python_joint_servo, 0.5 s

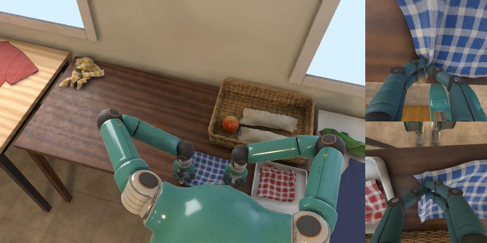R joints 95 36 -99 116 77 -67 12, 326 -33 802, -1 0 -100, 0 100 0, 0, tips 0 -7 145, 12 5 146, -12 4 146. L joints 76 62 -93 131 -117 70 0, 300 176 778, 0 0 -100, -2 -100 0, 0, tips 0 9 146, 12 -6 147, -12 -6 147. Torso joints 469. Base. Camera -289 40 2050, 56 14 -81, 26 -96 2
right.servo_j([1.660, 0.628, -1.721, 2.023, 1.340, -1.165, 0.218])
right.gripper.move(0.000)
right.move_thumb(0.000, -0.007, 0.145)
right.move_index(0.012, 0.005, 0.146)
right.move_middle(-0.012, 0.004, 0.146)
left.servo_j([1.335, 1.074, -1.617, 2.279, -2.037, 1.216, -0.008])
left.gripper.move(0.000)
left.move_thumb(0.000, 0.009, 0.146)
left.move_index(0.012, -0.006, 0.147)
left.move_middle(-0.012, -0.006, 0.147)
torso.move(0.469)
base.move(0.000, 0.000, 0.000)

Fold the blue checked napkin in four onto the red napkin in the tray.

right.move_thumb(0.000, -0.003, 0.143)
right.move_index(0.012, 0.002, 0.144)
right.move_middle(-0.012, 0.000, 0.144)
left.servo_j([1.338, 1.078, -1.613, 2.283, -2.029, 1.217, -0.009])
left.move_thumb(0.000, 0.001, 0.142)
left.move_index(0.012, 0.000, 0.144)
left.move_middle(-0.012, 0.000, 0.145)
